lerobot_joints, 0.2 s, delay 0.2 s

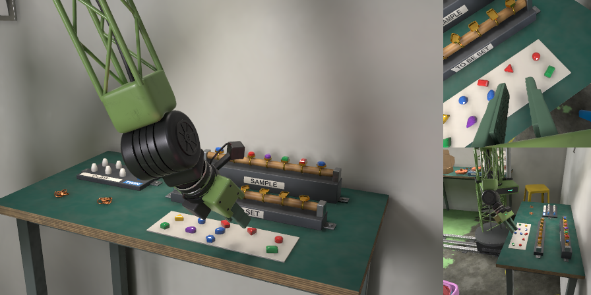R joints 13 45 112 103 33 34, 917 -61 52, 54 43 -72, 62 -79 0, 25. Torso joints 581. Camera 816 -832 432, 8 95 -30, 100 -9 0
{"j1.pos": 12.7, "j2.pos": 45.4, "j3.pos": 111.8, "j4.pos": 102.5, "j5.pos": 33.2, "j6.pos": 33.6, "grip.pos": 24, "t1.pos": 581.3}

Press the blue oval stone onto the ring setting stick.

{"j1.pos": 6.3, "j2.pos": 43.7, "j3.pos": 116.8, "j4.pos": 131.7, "j5.pos": 22.4, "j6.pos": 23.7, "grip.pos": 24, "t1.pos": 581.2}
